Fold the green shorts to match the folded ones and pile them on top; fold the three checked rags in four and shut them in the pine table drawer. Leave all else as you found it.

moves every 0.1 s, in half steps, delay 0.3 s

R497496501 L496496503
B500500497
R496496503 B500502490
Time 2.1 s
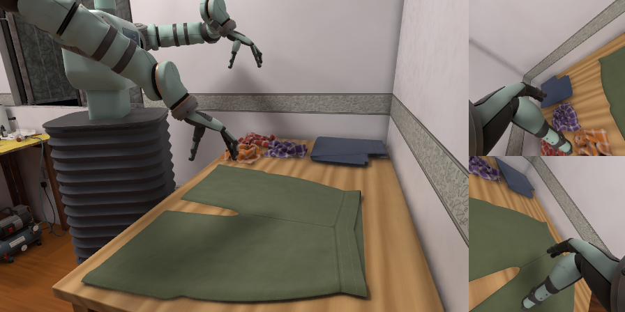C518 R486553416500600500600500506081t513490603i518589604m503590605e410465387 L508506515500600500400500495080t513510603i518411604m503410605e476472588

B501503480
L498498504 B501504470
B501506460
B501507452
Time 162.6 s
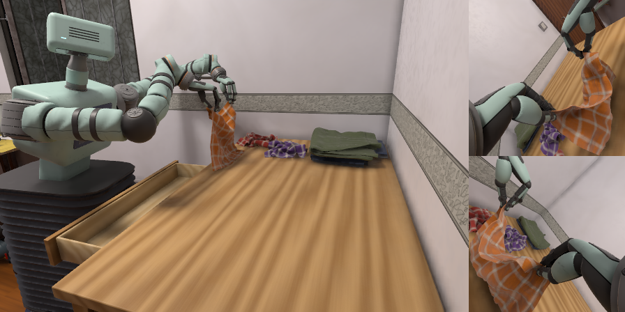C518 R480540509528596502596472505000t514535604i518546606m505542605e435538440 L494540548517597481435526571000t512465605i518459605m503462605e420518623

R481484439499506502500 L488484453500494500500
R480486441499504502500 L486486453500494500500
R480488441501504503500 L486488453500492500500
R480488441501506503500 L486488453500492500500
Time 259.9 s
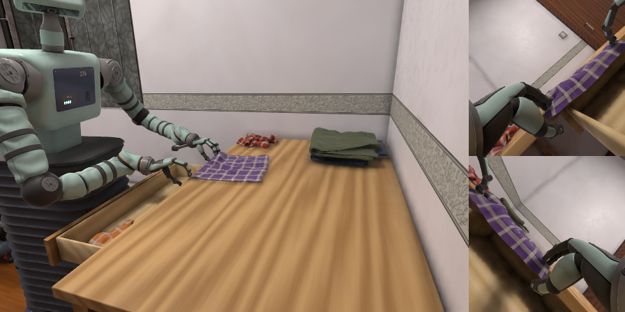C518 R453595486569572490571430489039t513514604i518565605m503566605e372575426 L473595541553573457439568540037t513486605i518437605m503437605e380563614

Ri500502500m500499500 Lt500503500i500496500m500498500
R502498496t500498500i500501500 L501496498
R504498496i500501500 L504496497i500498500
R504500496t500498500i500502500m500502500 L504500497t500502500i500498500m500498500
R504502497 L504502497t500502500i500498500
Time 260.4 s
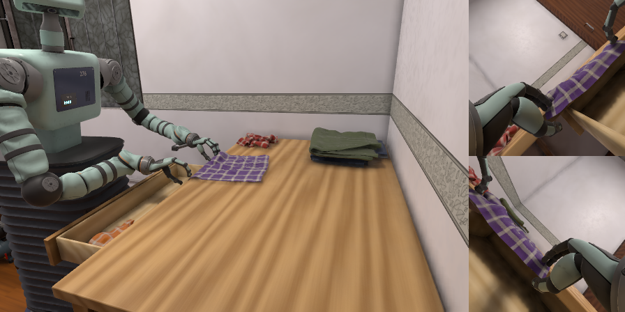C518 R453595486569572490571430489034t513516604i518562606m504563605e372574426 L473595541553573457439568540033t513483605i518438605m503438605e381562614

R502504496t500498500i500502500m500502500 L504504497t500502500
R501504498 L501504498
R502504496 L502502496
R507502495 L506500496
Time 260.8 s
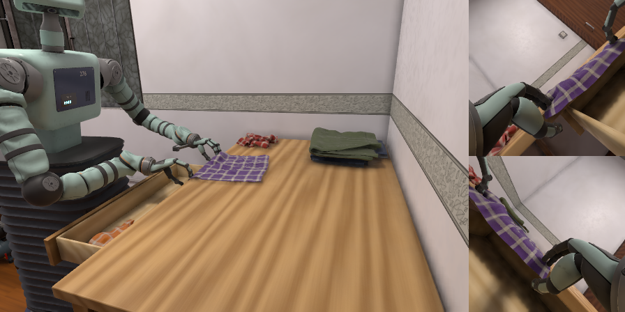C518 R454596486569572490571430489037t513515604i518564606m503564605e373574426 L475595541553573457439568540037t513485604i518436605m503436605e382563613

R513502493 L509500496
R514502494 L512500495
R510500494 L509500496
R506500496i500498499 L506500496
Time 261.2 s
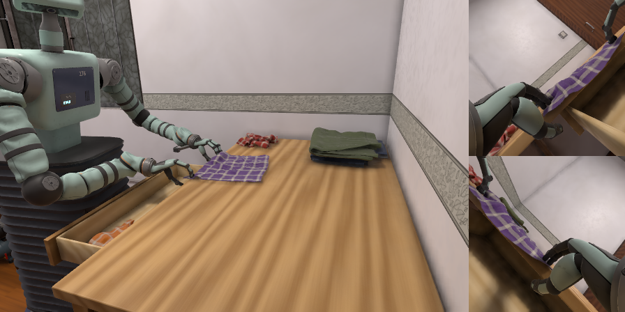C518 R455596485569571490571430489040t513513604i518566606m504566605e373574426 L475596540553573457439568540039t513486604i518435605m503434605e382564612

R504500497
Lm500502501
Rm500498501
Ri499498500
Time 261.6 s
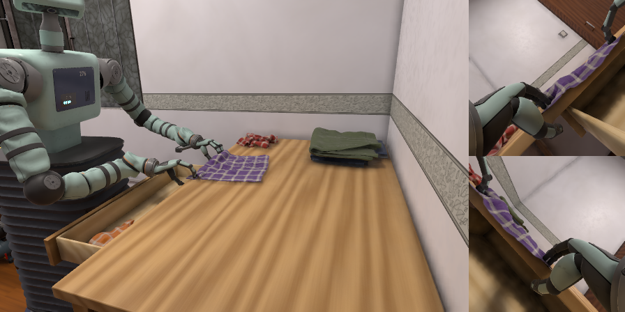C518 R457596484569571490571430489040t513513604i518567605m504566605e375573425 L478596540554573457439568540040t513486604i518434605m503433605e384564611

Rt500501500 Lt500499500i500502500m500503500
R501498498500500504500t500503500m500498500 L501498498t500497500m500502499
R501496498501500507500t501511499i500493500m500496499 L502496496503500504500t501489499i500507500m500505499
R501494498501500507500t500503500i501497500m500495499 L502494496t500497500i500503500
R501494498t500502500m500498499 L501494498503500504500t500495500i500504500m500503500
